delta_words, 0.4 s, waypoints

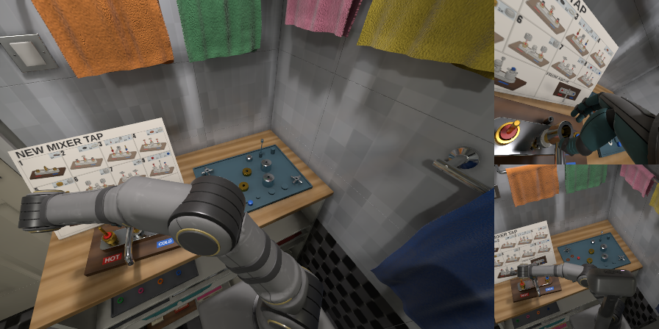R -343 489 301, 0 100 0, 23 0 97, 38, tips 13 13 105, 20 64 105, 5 64 105. Base. Camera 624, 0 69 72, 100 0 0

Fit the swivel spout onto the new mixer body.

R right 3 down 5 near 3 tipaway 3 tipleft 3 close 13t500505500i500498500m500497500 B500500500
